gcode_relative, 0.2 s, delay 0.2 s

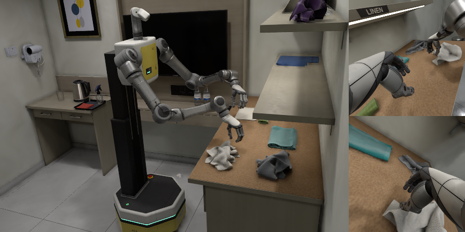R 716 -138 77, 0 0 -100, 94 -35 0, 37, tips 14 24 134, 25 77 136, 6 78 135, -11 78 131. L 666 155 173, -8 -36 -93, -84 53 -13, 43, tips 14 -21 134, 24 -80 135, 6 -80 135, -11 -81 132. Base. Camera 1053 -1789 887, -37 85 -36, 92 37 -7

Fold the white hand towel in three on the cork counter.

T1 G91 G1 X0.4 Y-0.8 Z-13.1 A0.0 B0.0 C0.0 S36.4
T2 G91 G1 X0.0 Y0.0 Z0.0 A0.0 B0.0 C0.0 S42.3
